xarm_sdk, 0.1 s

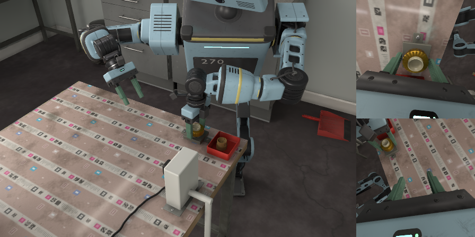R 395 -332 885, 40 47 -79, 77 -64 0, 56. L 437 -102 781, 0 0 -100, -85 53 0, 67. Base. Camera 1388 -45 1575, -78 -10 -61, -10 99 -3
right.set_servo_cartesian([394.8, -331.8, 885.2, 179.8, -38.2, 50.1])
right.set_gripper_position(432)
left.set_servo_cartesian([437.2, -101.6, 781.4, -179.9, 0.0, -122.3])
left.set_gripper_position(514)
base.move(0.0, 0.0, 0.0)

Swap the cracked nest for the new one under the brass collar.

right.set_servo_cartesian([394.9, -331.7, 885.2, 179.8, -38.2, 50.1])
left.set_servo_cartesian([437.2, -101.7, 781.2, -179.9, 0.0, -109.3])
base.move(0.1, 0.0, 0.0)
